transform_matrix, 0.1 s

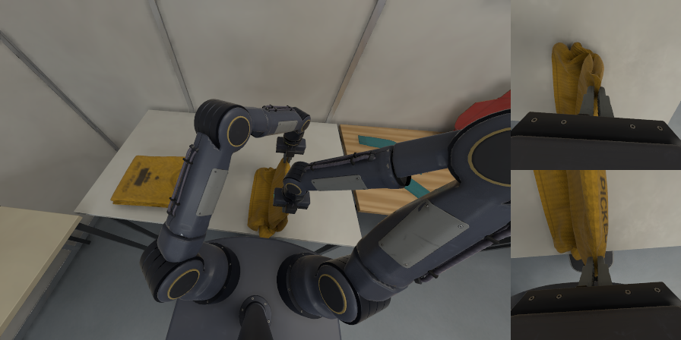R 284 -85 191, 0 0 -100, -1 -100 0, 6. L 513 -87 191, 0 0 -100, -1 -100 0, 6. Base. Head 6 56. Camera 44 6 796, 55 6 -83, 10 -100 0
right matrix: 1.000 -0.009 0.000 0.284 -0.009 -1.000 0.003 -0.085 0.000 -0.003 -1.000 0.191; gripper: 0.006
left matrix: 1.000 -0.007 0.000 0.513 -0.007 -1.000 -0.001 -0.087 0.000 0.001 -1.000 0.191; gripper: 0.006
base: 0.000 0.000 0.000
head: 0.099 0.979

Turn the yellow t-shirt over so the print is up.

right matrix: 1.000 -0.010 0.002 0.284 -0.010 -1.000 0.003 -0.108 0.002 -0.003 -1.000 0.164; gripper: 0.004
left matrix: 1.000 -0.006 0.002 0.513 -0.006 -1.000 -0.003 -0.110 0.002 0.003 -1.000 0.164
